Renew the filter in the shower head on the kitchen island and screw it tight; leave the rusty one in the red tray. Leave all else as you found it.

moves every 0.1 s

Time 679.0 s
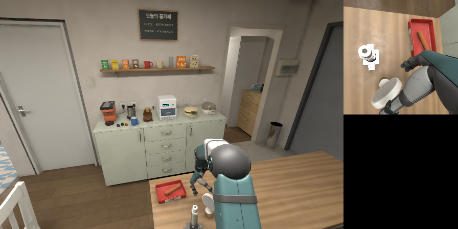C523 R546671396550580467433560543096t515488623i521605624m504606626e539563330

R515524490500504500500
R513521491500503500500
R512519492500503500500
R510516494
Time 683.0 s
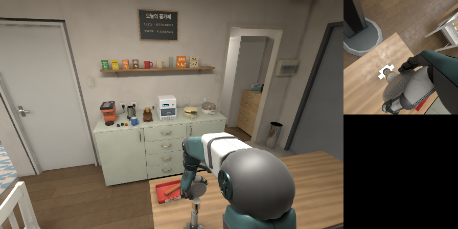C523 R532639375556580521426560471078t515500624i521589626m504597625e534542296

R497513503
R499515501
R500514499t500506500i500499500
R501512499t500508500i500498500m500492500
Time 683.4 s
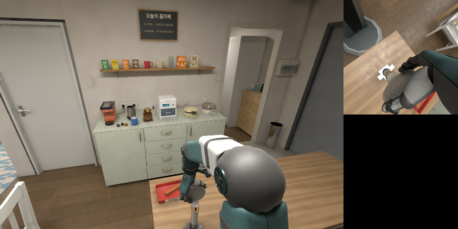C523 R531646376556580521426560471079t516500624i521589626m504597625e533543300

R500509500i500497500
R500506500t500507501i500499500m500493500
R501504499t499505501
R502503498i500502500m501494500
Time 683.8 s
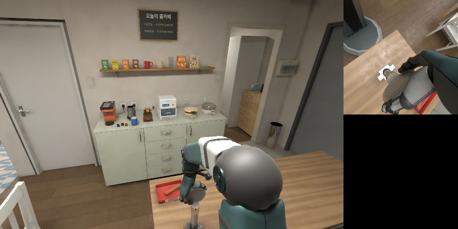C523 R531648376556580522426560471078t515498624i521588626m503596625e533544301

R502504498
R502504498m501496500
Rt500506500
R501502499
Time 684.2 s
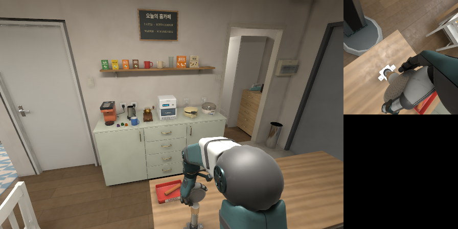C523 R532649375556580522426560471079t515498624i521589626m504595625e533543301

hold
Ri500501500
R500501500500501500500
R499501500500506500500
R499501501500513500500
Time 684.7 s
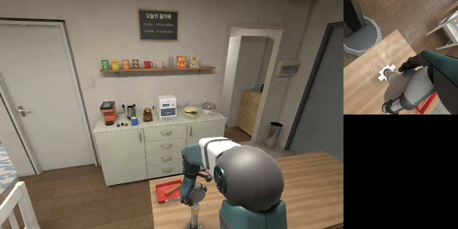C523 R532649375557580520425560474079t515499624i521590626m504595625e533543301

R498501501500518500500
R498501502500522500500
R497500503500530500500
R497500504500538500500
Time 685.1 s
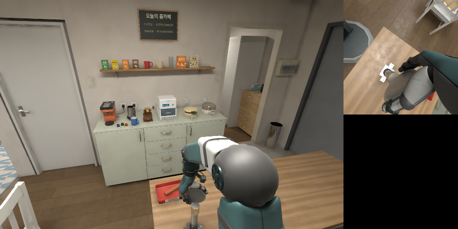C523 R531649375560580499420560501078t516500624i521590626m504596625e533545303

R497501505500543500500
R498500506500546500500
R499500506500547500500
R500501506500547500500
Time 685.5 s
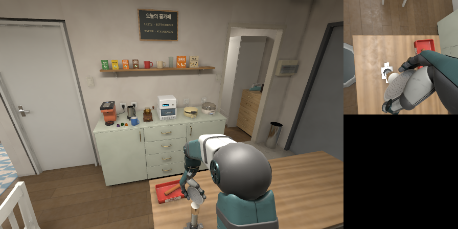C523 R530649375550580466434560545078t516499624i521590626m504596625e534546307

R501501505500546500500
R501500505501543500500
R502500504501535500500
R501498504500524500500
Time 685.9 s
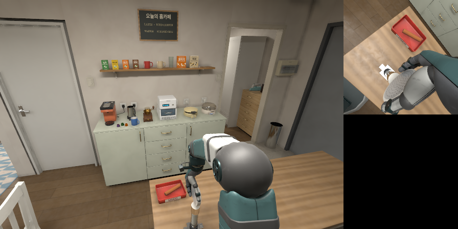C523 R529649377515580442480560578079t517499624i521590626m505595625e535547308

R501494503500513500500
R501491502
R500492501
hold
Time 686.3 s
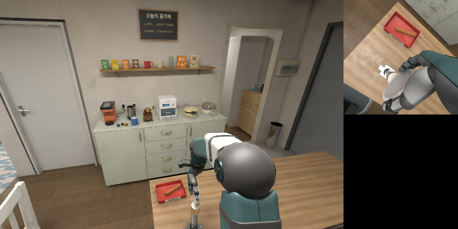C523 R529648377508580440489560579079t516501624i521590626m505599626e536546307

hold
hold
Rt500501500m500496500
R501498501500501500500t500499500m500499500
Rt500498500i500502500m500502500
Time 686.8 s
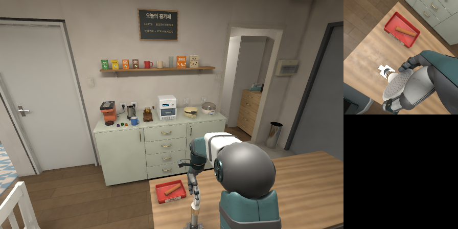C523 R529647377508579440489561579079t516501624i521590626m505600626e536547308

R500498500502501500500t500495500i500505500m500504500
R500498498510501501500t500488499i500512500m500506500
R500499497519501501500t500488499i500512499
R496498495530502502500t499492499i500509499
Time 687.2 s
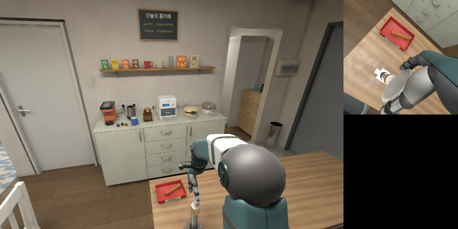C523 R529647377507587452490549587096t516490623i521601625m505606626e536543301

R492498495536503504500i500504499m499501500
R486497498533501504500
R481498504525498504500
R481500516514497502500
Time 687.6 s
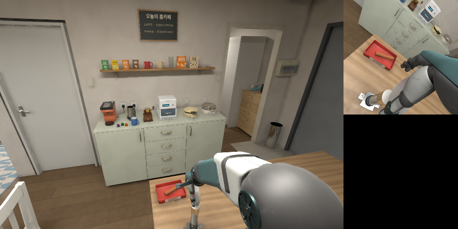C523 R524646378501600492490508599096t515487623i521605625m504607626e536539284

R484501525504498501500i500501500
R493501530
R502500531500501500500
R510500530501503500500
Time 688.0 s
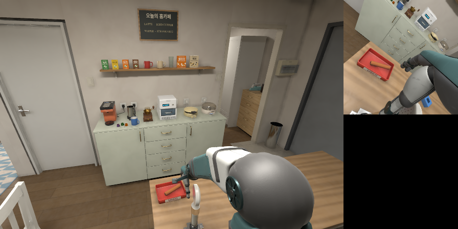C523 R520647390500600499488501599096t515488623i521605625m504607626e535541292

R515500527501504500500
R521500522500505500500
R528500515500506500500
R531500504501507500500
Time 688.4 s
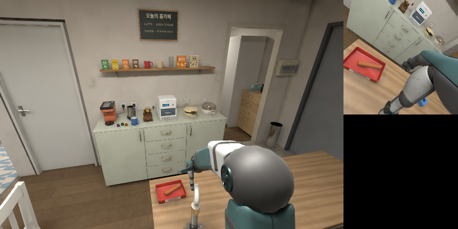C523 R529647400500600499496501600096t517487623i521604625m504607626e537543300

R532500495501507500500
R528500485500506500500t497501500
R521500477500504500500
R509500471
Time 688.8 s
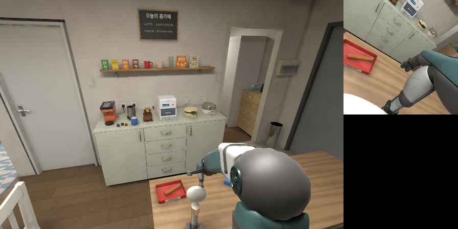C523 R540647395499600500505500600096t516491624i521604625m504607626e539541295

R498500470t497497499
R490500476500497500500t498496499
R486501483499496500500t500496499
R490501492t501497499
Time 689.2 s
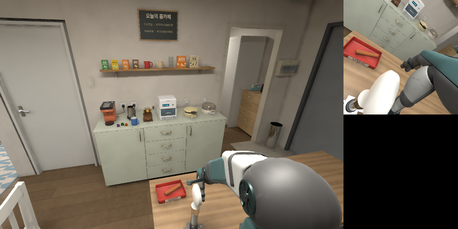C523 R537647384500600500502500600096t512488623i521604625m504607626e538539287

R496500498t502498499
R499500500500500500500t503499500
hold
Rt505502501
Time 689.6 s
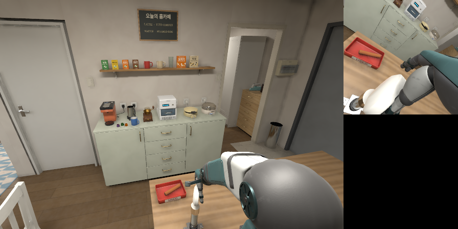C523 R535647384500600500501500600096t513485622i521604625m504607626e538539286

R498500500500499500500
R489500498500497500500t503502501
R479500499500495500500
R473500504500493500500
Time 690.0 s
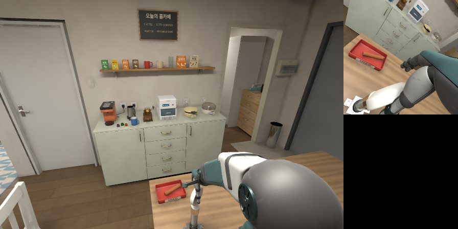C523 R530647383500600500497500600096t515486622i521604625m504607626e537539286

R473500513500493500500t503502501
R478500523500495500500
R488501529t501503501
R501501530500501500500
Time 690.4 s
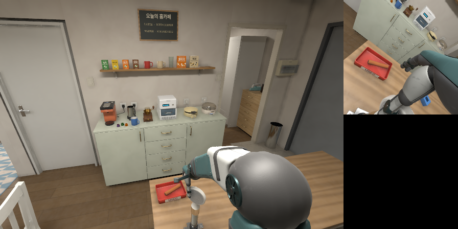C523 R522647392500600500490500599096t518487623i521604625m504607626e535541294

R514500527500504500500
R524500519500506500500t498502500
R530501510501507500500
R532501499501507500500t497501500
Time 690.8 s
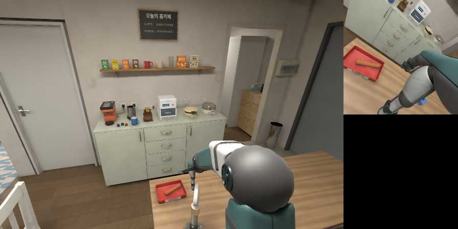C523 R530647400500600500497500600096t518489623i521604625m504607626e537543300

R530500489500506500500t496500500
R524500479500505500500t495500499
R514500472500503500500t496499499
R501500469500500500500
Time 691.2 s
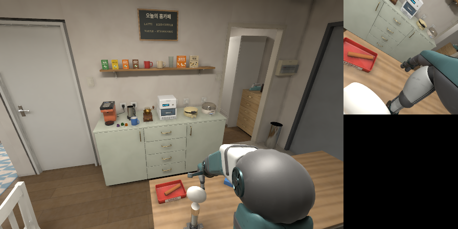C523 R540647392500600500505500600096t515493624i521604625m504607626e539541293

R488500472500497500500
R477500479500494500500t500497499
R471500488500493500500t501498499
R468501499499492500500t503500500
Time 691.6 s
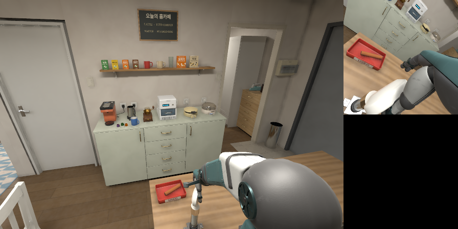C523 R532647383500600501498499600096t512490622i521604625m504607626e537539286

R469501510499493500500t504503501
R475501521500495500500t504503501
R485500528500497500500t504503501
R498500531500500500500
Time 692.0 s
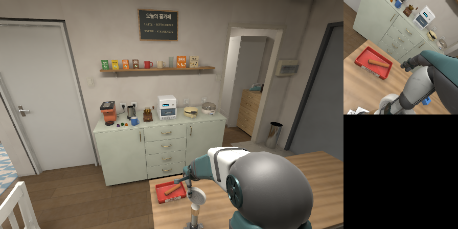C523 R522648391500600500490500599096t516491623i521604625m504607626e536541293

R511501528500503500500
R522501522501506500500
R529500513501507500500t499502500
R532500502501507500500t498501500
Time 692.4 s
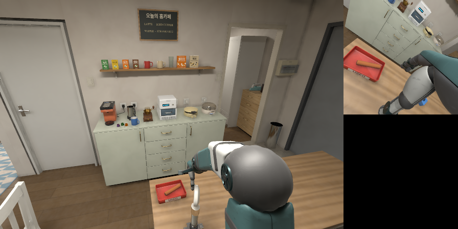C523 R530648400500600500497500600096t518492623i521604625m504607626e537543300

R530501492500506500500
R525500483500505500500t497500500
R517500478500504500500t497500500
R508500476
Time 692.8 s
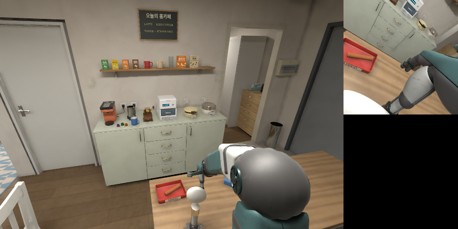C523 R540648394500600500505500600096t516493623i521604625m504607626e539542295

R501500477t498499500
R494500480500498500500
R489500483500497500500
R485500487500496500500
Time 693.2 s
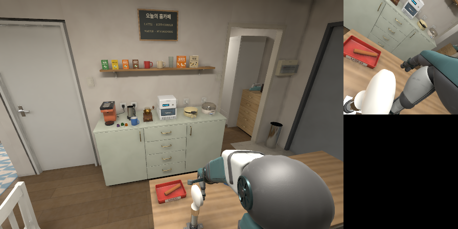C523 R538648386500600500503500600096t514494624i521604625m504607626e538540288

R487500488t501499500
R496500483t502498499
R502500482496501500500t503499500
R500501488488502501500t502497500
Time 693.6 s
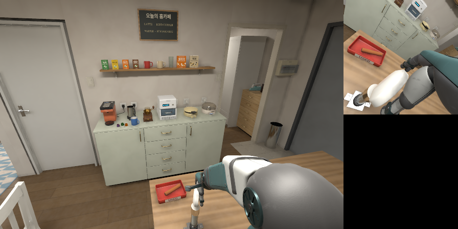C523 R535648380500600500501500600096t515493623i521604625m504607626e538539283

R496503498477502502500t500496500
R492505505467502502500
R491506506464503501500
R494505504469503501500t500499500
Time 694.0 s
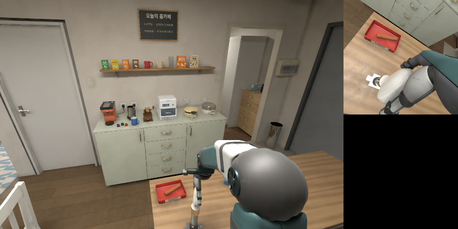C523 R532650377496590457504543590096t515488623i521604625m504607626e538543299

R497503501479502500500
R499501500490501500500
hold
R500500499
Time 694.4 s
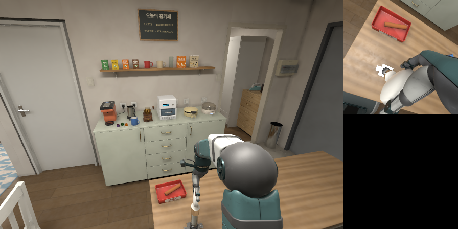C523 R532650377495580440506560580096t515488623i521604625m504607626e537547308

hold
R500500500500501500500t500509502i500490501m500490500
R501500500500505500500t500512502i500488501m500488500
R501500500500506500500t500512501i500489500m500489500
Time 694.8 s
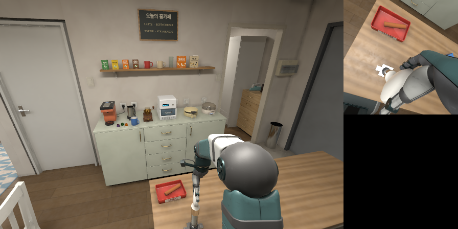C523 R532650377493580440509560579092t515491624i521596626m504599626e537547308

Rt500500501i500498500m500496500
Rt501506503m500499500
R500502501t501524505i499487501m501493500
Rt501541502i499476500m501487499
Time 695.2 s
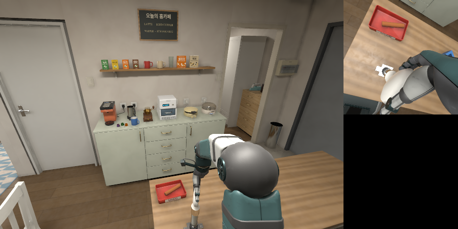C523 R532650377492580440511560579085t515494625i521592626m504596626e537547308

Rt502548499i499472498m500484499
R501501500500504500500t501542498i499472498m500483499
R502501500500512500500t501542496i499471497m501481498
R503501500500523500500
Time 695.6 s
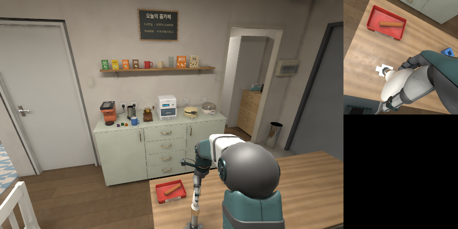C523 R532650377487580441517560578077t516500626i522590626m503595626e538546308

R504501499500535500500
R504501498500542500500
R503500497500544500500
R503500497499541500500
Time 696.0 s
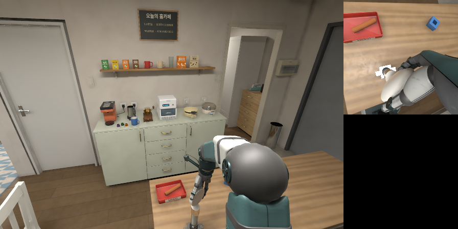C523 R532650377457580458557560556077t516500626i522589626m504595625e539545304

R502500497499532500500
R502500498500523500500
R501500498500518500500
R501500498499516500500
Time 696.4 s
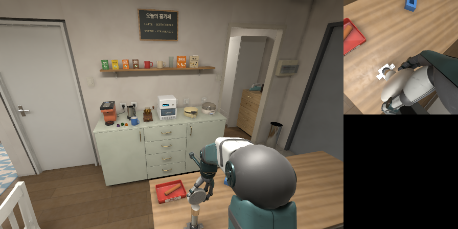C523 R532650377444580478574560530077t516500626i522589626m504595625e539544301

R501500498499515500500
R501500498500515500500
R501500498500514500500
R501500498499512500500
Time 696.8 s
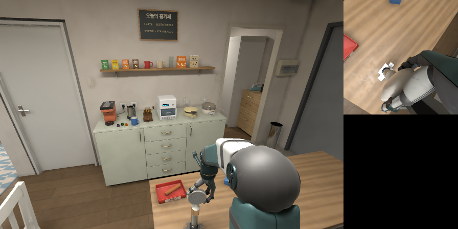C523 R532650377441580491579560512077t516500626i522589626m504595625e539543300

hold
hold
R501500499500505500500
R501500498500509500500
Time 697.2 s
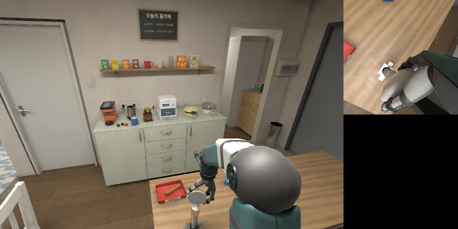C523 R532650377440580496580560505077t516500626i522588626m504594625e539543299

R501500498500511500500
R500500498500511500500
hold
R501500499
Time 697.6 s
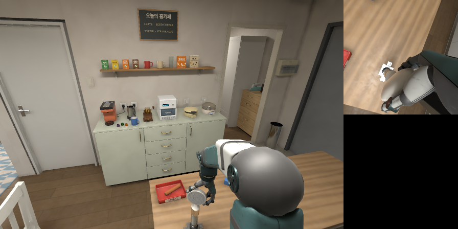C523 R531650377440580505580560494077t516500626i522589626m504594625e538542298

R501500499499500500500
hold
hold
R500500499500504500500
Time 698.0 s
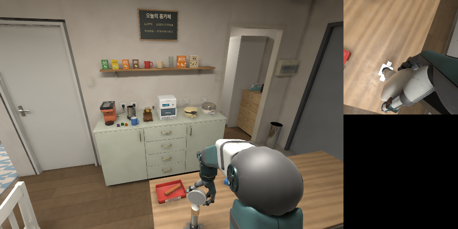C523 R532650377440580505580560493077t516500626i522589626m504594625e538542298

R500500498500509500500
R500500498500511500500
R500500498500511500500
R500500499500507500500
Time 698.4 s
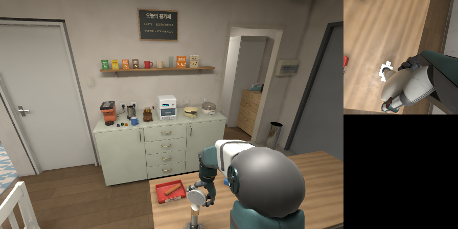C523 R531650377442580514578560481077t516500626i522589626m504594625e538542297

R501500499
hold
Rt502542497i497474498m502483499
R501500499500500500500
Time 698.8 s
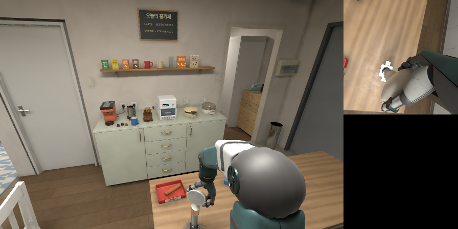C523 R531650377442580515577560479077t516500626i522589626m504594625e538542297

R500500499500504500500
R500500498500508500500
R500500498500510500500
R500500498500511500500
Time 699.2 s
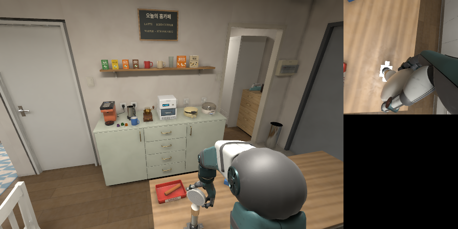C523 R531650377444580522574560470077t516500626i522589626m504594625e538542296

R500500498500511500500
R500500499500510500500
R500500499500506500500
hold
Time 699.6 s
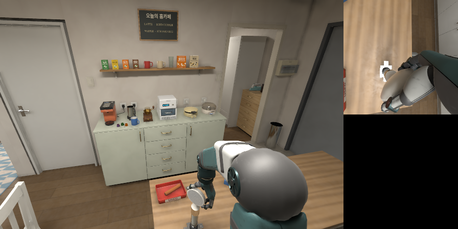C523 R531650377447580529570560462077t516500626i522589626m504594625e538542296

hold
R500500499500505500500
R500500499500509500500
R500500499500506500500
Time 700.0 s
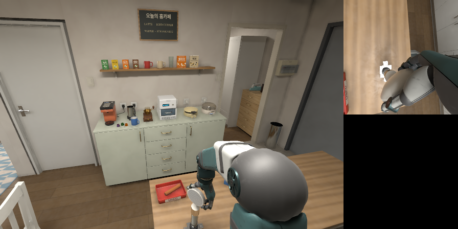C523 R531650377449580532567560457077t516500626i522589626m504595625e538542296

R500500499
hold
hold
R500500499500505500500
R500500499500509500500
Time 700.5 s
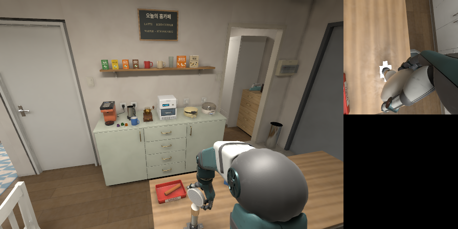C523 R531650377450580533566560455077t516500626i522589626m504595625e537542295

R500500499500506500500
R500500499
hold
hold
R500500499500505500500
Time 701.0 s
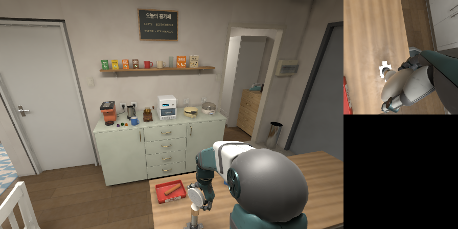C523 R531650377453580537563560450077t516500626i522589626m504595625e537541295

R499500498500509500500
R500500498500507500500
R500500499
hold
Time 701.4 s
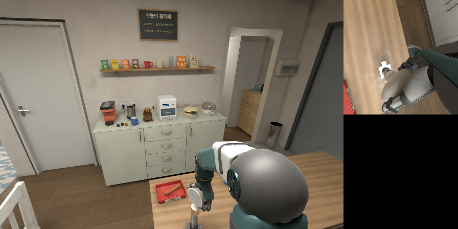C523 R531650377456580541558560445077t515500626i522589626m504595625e537541295

hold
R500500499500505500500
R499500498500509500500
R499500498500511500500
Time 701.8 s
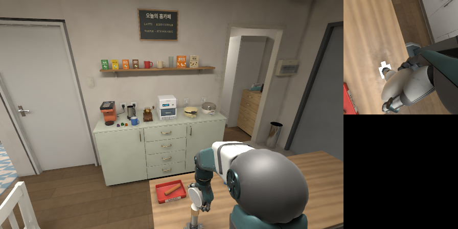C523 R531650377460580544553560440077t514500626i522589626m505595625e537541295

R499500498500512500500
R499500498500512500500
R499500498500510500500t505541498m501482499
R499500499500507500500
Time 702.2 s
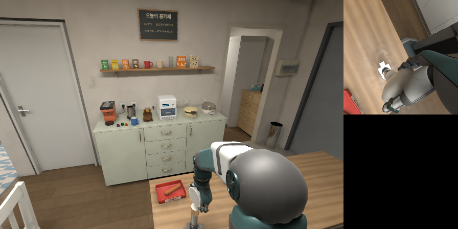C523 R531650377467580550544560433077t513500625i523589626m505595626e536541294

hold
hold
R499500499500505500500
R499500499500509500500t507541498i496473497
